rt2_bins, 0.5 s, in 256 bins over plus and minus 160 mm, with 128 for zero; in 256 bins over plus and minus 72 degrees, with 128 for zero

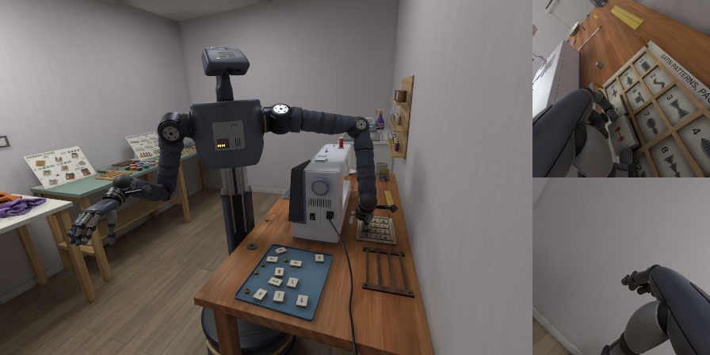R 449 -409 267, 52 -11 -85, 83 -17 53, 96, tips 15 -12 123, 21 106 124, 4 106 125, -13 107 122, -28 104 102. L 161 591 20, -11 -4 -99, 88 -48 -8, 25, tips 17 -20 106, 17 -74 107, 6 -45 63, -10 -43 56, -22 -41 51. Base. Camera 1184 30 644, -95 10 -30, 13 99 -7

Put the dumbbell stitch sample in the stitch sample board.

0 128 128 128 128 128 128 0 128 128 128 128 128 128 128 128 128 128 128 128 128 128 128 131 129 124 135 124 128 230 128 128 128 128 128 128 128 128 128 128 128 128 128 128 128 128 128 128
